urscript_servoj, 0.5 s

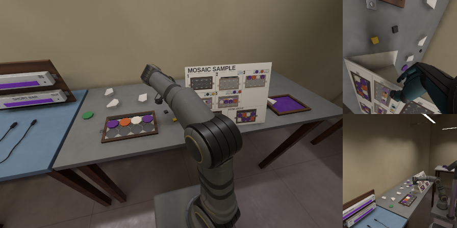R joints -25 13 -9 84 -48 83 -8, 470 -35 991, -32 -84 -44, 86 -7 -50, 14, tips 12 21 104, 13 58 105, 5 36 62. Torso joints 368. Base. Head -12 44. Camera 20 142 1345, 70 -15 -69, -21 -98 0
servoj([-0.4427, 0.2225, -0.1580, 1.4647, -0.8365, 1.4454, -0.1357])
rq_move(211)
set_thumb([0.012, 0.021, 0.104])
set_index([0.013, 0.058, 0.105])
set_middle([0.005, 0.036, 0.062])
set_torso([0.368])
set_base([0.000, 0.000, 0.0000])
set_head([-0.2106, 0.7662])

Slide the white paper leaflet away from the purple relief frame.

servoj([-0.4363, 0.2155, -0.1617, 1.4712, -0.8372, 1.4378, -0.1416])
rq_move(240)
set_thumb([0.012, 0.026, 0.104])
set_index([0.013, 0.049, 0.105])
set_middle([0.005, 0.037, 0.063])
set_base([0.000, 0.000, -0.0001])
